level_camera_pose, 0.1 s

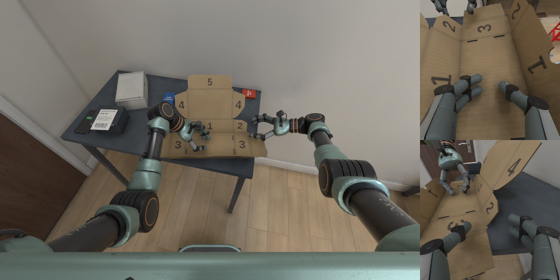R 194 631 506, -90 37 23, 25 0 97, 64, tips 0 -41 145, 12 40 147, -12 40 146. L -23 642 436, 62 79 3, -14 15 -98, 27, tips 0 23 145, 12 -22 147, -12 -21 146. Base. Head 0 55. Camera 1445, 0 82 57, 100 0 0
R549658376410537523525500597064t500500500i500500500m500500500 L494660359562579503486515402027t500500500i500500500m500500500 B500500500 E500500

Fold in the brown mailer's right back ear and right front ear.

R547659377410537523525500597065i500501500 L494663359562579503486514402028m500499501
